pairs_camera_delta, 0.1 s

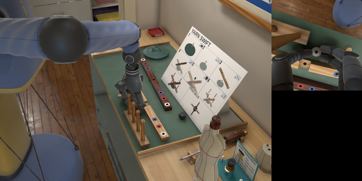R -12 69 1330, 1 80 60, -54 -50 67, 19, tips 0 -24 159, 15 18 161, -15 18 160. Camera 862, -2 -80 -60

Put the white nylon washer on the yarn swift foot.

position x=-1 y=-16 z=-11 grip=-15 thumb thumb_x=+0 thumb_y=+3 thumb_z=-1 index index_x=+0 index_y=-3 index_z=-1 middle middle_x=+0 middle_y=-3 middle_z=-1
